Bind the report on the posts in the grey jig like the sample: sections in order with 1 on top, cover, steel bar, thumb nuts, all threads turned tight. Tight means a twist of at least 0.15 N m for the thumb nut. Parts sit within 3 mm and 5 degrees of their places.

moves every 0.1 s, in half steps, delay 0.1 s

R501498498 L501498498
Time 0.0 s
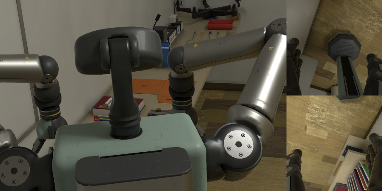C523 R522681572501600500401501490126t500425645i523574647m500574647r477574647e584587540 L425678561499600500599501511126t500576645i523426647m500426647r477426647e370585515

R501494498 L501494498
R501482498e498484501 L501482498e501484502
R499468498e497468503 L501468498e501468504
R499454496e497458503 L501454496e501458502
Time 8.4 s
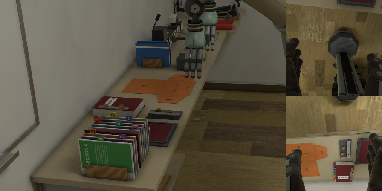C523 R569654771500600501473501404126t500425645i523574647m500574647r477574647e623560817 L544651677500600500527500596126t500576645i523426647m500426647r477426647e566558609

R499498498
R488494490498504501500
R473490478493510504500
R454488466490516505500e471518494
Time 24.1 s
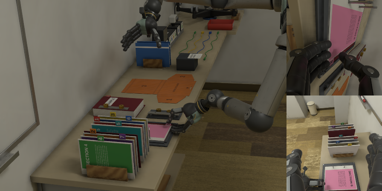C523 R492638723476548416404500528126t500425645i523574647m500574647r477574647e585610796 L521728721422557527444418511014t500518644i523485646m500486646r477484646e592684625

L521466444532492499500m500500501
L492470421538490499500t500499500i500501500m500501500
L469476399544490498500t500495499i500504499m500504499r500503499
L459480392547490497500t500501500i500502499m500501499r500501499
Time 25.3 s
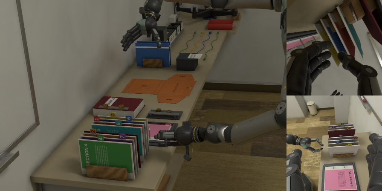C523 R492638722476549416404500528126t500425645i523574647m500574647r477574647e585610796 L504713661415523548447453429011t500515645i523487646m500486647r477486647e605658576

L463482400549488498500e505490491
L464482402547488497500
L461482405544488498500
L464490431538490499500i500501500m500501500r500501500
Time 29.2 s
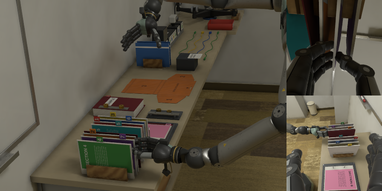C523 R492638722476549416404500528126t500425645i523574647m500574647r477574647e585610796 L481708634409500542458502410000t500509644i523493646m500493646r477493646e603662580

L502404501501500502500
L504388499503500505500
L504378499
L504380499501500504500
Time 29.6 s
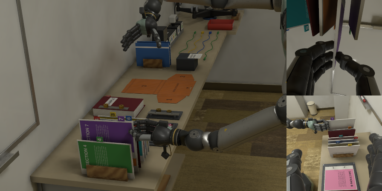C523 R492638722476549416404500528126t500425645i523574647m500574647r477574647e585610796 L481687634409498542458502409000t500509644i523493646m500493646r477493646e604652572

L504380501500500506500
L508388509500500506500
L519410541488498511500
L531444578475496514500
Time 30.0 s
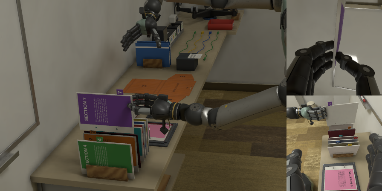C523 R492638722476549416404500528126t500425645i523574647m500574647r477574647e585610796 L482662636409496542458500409000t500509644i523493646m500493646r477493646e603634564

L541476608466494515500e489552524
L547498626461494518500
L547510630459494519500
L549514631457494519500
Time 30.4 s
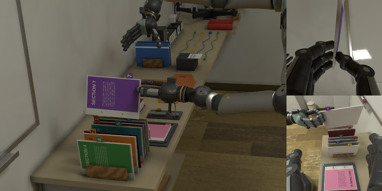C523 R492638722476549416404500528126t500425645i523574647m500574647r477574647e585610796 L491659659408496539464472411000t500509644i523493646m500493646r477493646e601643568

L549516631457494519500
L551522632456494521500
L548532627455494520500
L547546618455494520500
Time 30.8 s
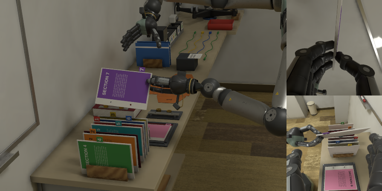C523 R492638722476549416404500528126t500425645i523574647m500574647r477574647e585610796 L501664686407495535474441423000t500509644i523493646m500493646r477493646e600669589

L547568603455494518500e508566609
L545590588454494514500
L539600572455494512500
L539610566455494512500
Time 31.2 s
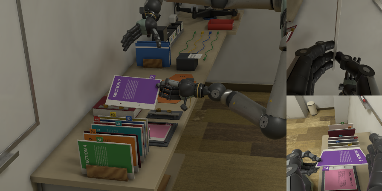C523 R492638723476548416404500528126t500425645i523574647m500574647r477574647e585611796 L510680707405496532485417446000t500510644i523493646m500493646r477493646e602684612

L539614559457494512500
L536610554457494512500
L524590538466496511500
L513562520477498508500
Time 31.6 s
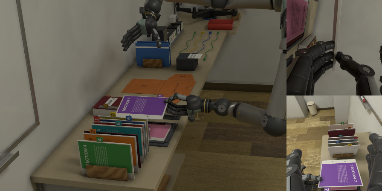C523 R492638723476548416404500528126t500425645i523574647m500574647r477574647e585610796 L517704720404498528495403475000t500510644i523493646m500493646r477493646e608690629

L505532506488500505500
L502508501496500501500
hold
hold
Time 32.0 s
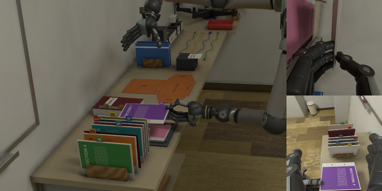C523 R492638723476548416404500528126t500425645i523574647m500574647r477574647e585610796 L518711722404497528498401483000t500510644i523493646m500493646r477494646e609691634

L502498499
hold
hold
L501500496
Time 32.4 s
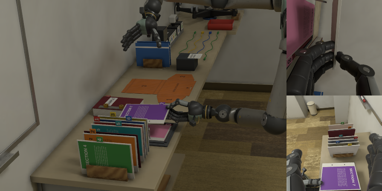C523 R492638723476548416404500528126t500425645i523574647m500574647r477574647e585610796 L518711722404498528497402483000t500510644i523493646m500493646r477494646e609691634

hold
hold
L502496501499500502500
hold
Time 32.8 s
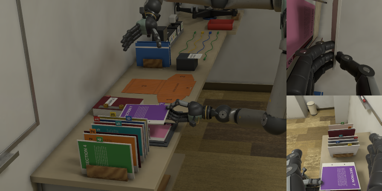C523 R492638723476548416404500528126t500425645i523574647m500574647r477574647e585610796 L518711721404498528497402483000t500510644i523493646m500493646r477494646e609691634

L502502501500500500500
L500508500
L498512499499500498500
L498514499499500498500
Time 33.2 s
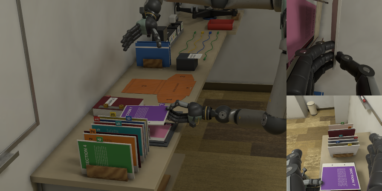C523 R492638723476548416404500528126t500425645i523574647m500574647r477574647e585610796 L517713722404499528497401483000t500510644i523493646m500493646r477494646e610692635

L500514500501500498500
L502514501
L502516501
L502516499
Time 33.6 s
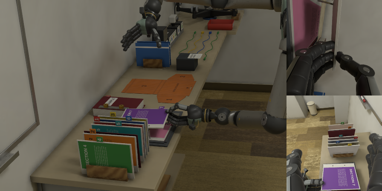C523 R492638723476548416404500528126t500425645i523574647m500574647r477574647e585610796 L517716722404500528495402483000t500510644i523493646m500493646r477494646e610692636

L502512499
hold
hold
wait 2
L500506500493502488500t500478487i500511495m500511495r500512494
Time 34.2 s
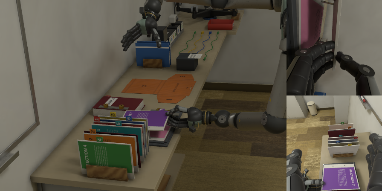C523 R492638723476548416404500528126t500425645i523574647m500574647r477574647e585610796 L517719722404500528495402483000t500510644i523493646m500493646r477494646e610692637

L498514501484504475500t500492497i500504499m500504499r500504499
L496516499481504472500t500501500i500499500m500499500r500499500
L498514501481504472500
L498516501482502470500t500501500i500499500m500499500
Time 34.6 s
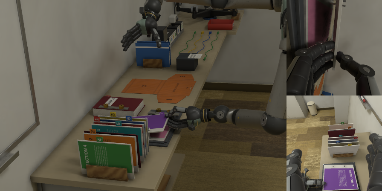C523 R492638723476548416404500528126t500425645i523574647m500574647r477574647e585610796 L516722722406517529480402492001t500511645i523493646m500493646r477492647e609691633

L496516501482502470500i500499500r500500499
L493518502482504470500t500502499i500497500m500497499r500498499e471490498
L498516501483504472500t500504499i500495500m500495499r500497499e462488495
L515508498489502482500t500504499m500496500e469488491
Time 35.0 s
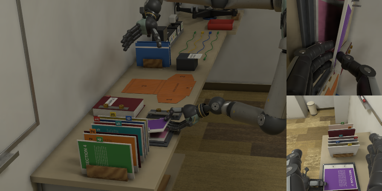C523 R492638723475548416404500528126t500425645i523574647m500574647r477574647e585610796 L516726723413541528459409507004t500513645i523492646m500491646r477489647e605690631

L535498494498500491500t500503500e491496487
L546484486507498496500t500500501
L545472476517496499500t500499500
L530466463528494498500t500499500i500499500m500499500r500498500
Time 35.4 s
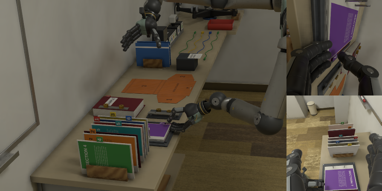C523 R492638723476548416404500528126t500425645i523574647m500574647r477574647e585611796 L521726722418550527451413509011t500516644i523487646m500487646r477487646e603689628

L512470451534494497500
L491474439543492496500
L475478430551490496500t500501501r500498501
L469480428554490495500t500498499i500501500m500501500r500501500
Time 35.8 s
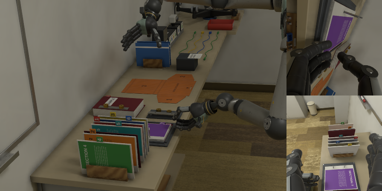C523 R492638723476548416404500528126t500425645i523574647m500574647r477574647e585610796 L524720711417544535449416485011t500515644i523486646m500486646r477486646e607686613

L469480428554490495500t500500501i500500501m500500501r500500501
L468478430556490495500t500499500i500501500m500500501
L468480430556490495500t500495498i500502499m500502499r500502499
L468482430554488495500t500499500i500501500m500501500r500501500
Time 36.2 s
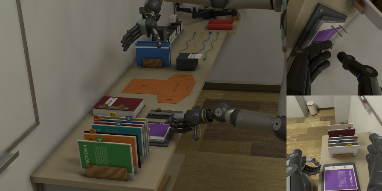C523 R492638722476549416404500528126t500425645i523574647m500574647r477574647e585610796 L517715696416531544448431449011t500515645i523487647m500486647r477485647e610679597

L468482430554488495500t500501500i500499500
L469484435554490495500t500502501i500499500
L470482433556490495500t500501501r500501500
L469482435556488495500t500498500i500501500m500501500
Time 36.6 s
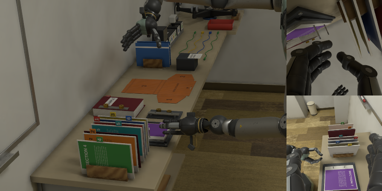C523 R492638722476549416404500528126t500425645i523574647m500574647r477574647e585610796 L509711681413516547451459423009t500514644i523487646m500487647r477486647e613674589

L470486439552488494500t500500501
L468490453543490496500
L469496470530494498500
L481498488515498498500
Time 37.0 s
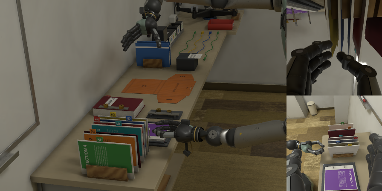C523 R492638722476549416404500528126t500425645i523574647m500574647r477574647e585610796 L502708668410502543456493410008t500514645i523488646m500488647r477487647e616674588

L495498496
L502498501500498500500
L504498501
hold
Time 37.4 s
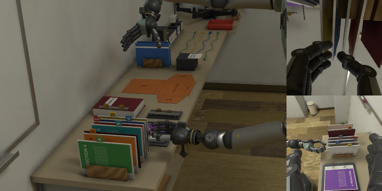C523 R492638722476549416404500528126t500425645i523574647m500574647r477574647e585610796 L499708666409500542458500409009t500515645i523488646m500488647r477487647e615675589

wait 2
L501498502
hold
L503496503
hold
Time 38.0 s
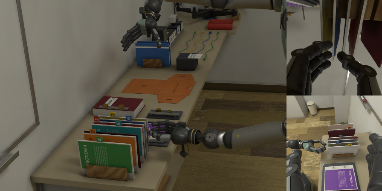C523 R492638722476549416404500528126t500425645i523574647m500574647r477574647e585610796 L499708667409500542458500409009t500515645i523488646m500488647r477487647e615675590

hold
L502498501
L492498506502500501500
L477496516504500499500
L469496522
